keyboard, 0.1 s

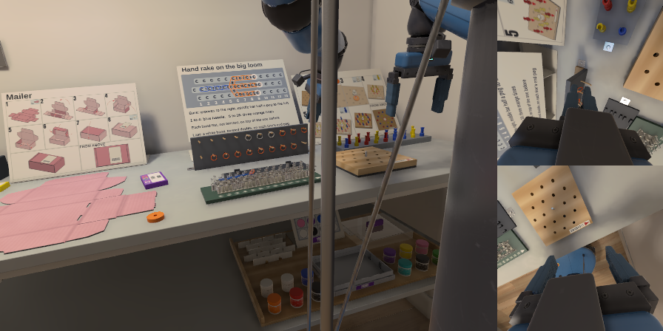R 374 87 649, 1 99 14, 100 0 -2, 94. L 194 121 897, -17 90 40, 22 42 -88, 12. Base. Camera 250, -2 28 96, 100 8 0

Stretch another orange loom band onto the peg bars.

L> f4
